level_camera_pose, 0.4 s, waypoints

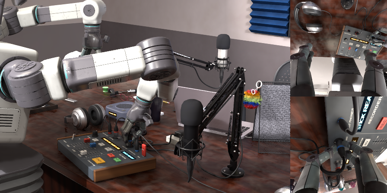R -47 612 1679, -29 95 13, -79 -16 -59, 3, tips 0 -10 144, 12 16 147, -12 4 143. L -199 386 1846, 0 100 0, 66 0 -75, 126, tips 0 75 145, 12 -74 147, -12 -74 147. Camera 1428, 0 26 97, 100 -1 0
R488653670471595513421484441003t500500500i500500500m500500500 L450597711500600500566500425126t500500500i500500500m500500500

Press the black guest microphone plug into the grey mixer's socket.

R488653670471595514421485441005t500493500i500501498m500513502 L450596711500600500566500425126
